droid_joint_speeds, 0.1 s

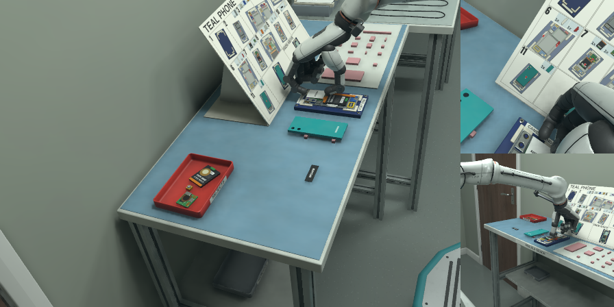R joints 14 3 98 7 58 -43, 631 -41 16, -5 13 -99, 99 11 -4, 26, tips 23 33 155, 23 100 157, 9 62 104, -14 58 90, -30 55 82. Torso joints 281. Base. Camera 300 976 710, 41 -66 -63, -90 -41 -15

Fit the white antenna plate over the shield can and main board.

[0.00, 0.00, -0.02, -0.02, 0.03, 0.00, 0.81, 0.000, 0.000, 0.000, 0.000, 0.000, 0.000, 0.000, -0.006, 0.013, 0.000, -0.002, 0.010, 0.000, 0.000, 0.000, 0.000, 0.000, 0.000, 0.00]
